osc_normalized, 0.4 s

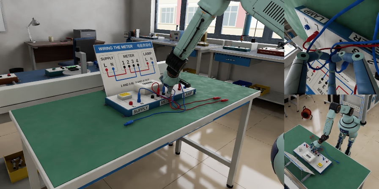R 607 -162 75, 47 -54 -69, 47 82 -32, 8, tips 0 -15 133, 7 4 130, -11 8 133. Base. Camera 27 742 423, 61 -71 -35, -76 -65 2

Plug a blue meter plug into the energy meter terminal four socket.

[-0.008, 0.000, -0.044, 0.000, 0.000, 0.000, 1.00, 0.000, 0.007, 0.001, -0.008, -0.004, -0.005, 0.006, -0.001, -0.005, 0.000, 0.000, 0.000]
